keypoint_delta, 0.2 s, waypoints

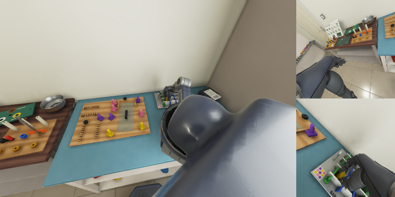R 155 592 622, -2 100 -4, -38 3 92, 16, tips 14 31 124, 24 63 125, 6 62 125, -10 42 58, -22 41 53. L -497 319 -193, 0 100 0, 79 0 -62, 96, tips 15 12 123, 21 -106 124, 4 -106 125, -13 -107 122, -28 -104 102. Base. Head -52 44. Camera 662, 0 70 72, 100 0 0

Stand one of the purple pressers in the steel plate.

R486474499505500497498500504t501498500i500501500m500502500r500499505l501499504 L500500500500500500500500500 B500500500
